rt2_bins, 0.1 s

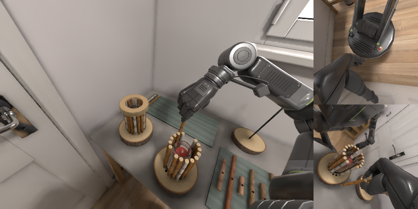R 347 -252 994, 18 10 -98, -27 96 5, 1, tips 16 35 124, 16 57 126, 7 45 63, -10 42 56, -22 42 51. L 220 262 640, 16 45 -88, 38 79 48, 96, tips 15 12 123, 21 -106 124, 4 -106 125, -13 -107 122, -28 -104 102. Base. Head -24 32. Camera 158 -37 1270, 67 -35 -65, -40 -91 7

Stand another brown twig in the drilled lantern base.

0 122 130 127 128 127 142 255 128 128 128 128 128 128 128 128 128 128 128 128 128 128 128 128 128 128 128 128 128 0 128 128 128 128 128 128 128 128 128 128 128 128 128 128 128 128 128 128 128 128
